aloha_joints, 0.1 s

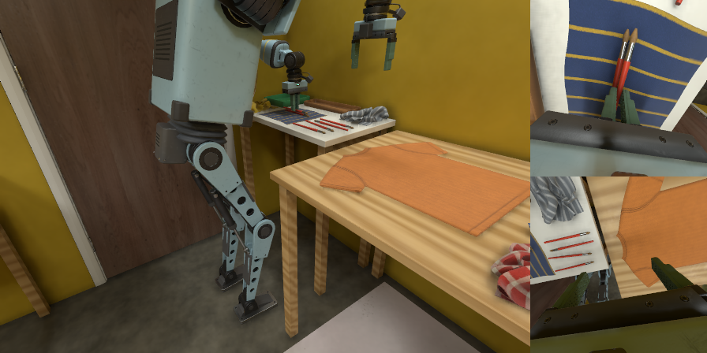R joints -16 131 21 125 111 -58 48, 376 -320 1038, 0 0 -100, 0 -100 0, 110. L joints 89 31 -101 101 72 -74 -17, 427 123 830, 0 0 -100, -100 2 0, 9. Torso joints 481. Base. Camera -375 -917 1127, 46 77 -44, 84 -53 -6
[1.559, 0.540, -1.758, 1.763, 1.257, -1.295, -0.298, 0.08, -0.274, 2.278, 0.370, 2.180, 1.939, -1.016, 0.831, 1.00, 0.481, 0.000, 0.000, 0.000]

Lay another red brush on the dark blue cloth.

[1.552, 0.538, -1.761, 1.755, 1.249, -1.288, -0.300, 0.06, -0.274, 2.278, 0.370, 2.180, 1.939, -1.016, 0.831, 1.00, 0.481, 0.000, 0.000, 0.000]
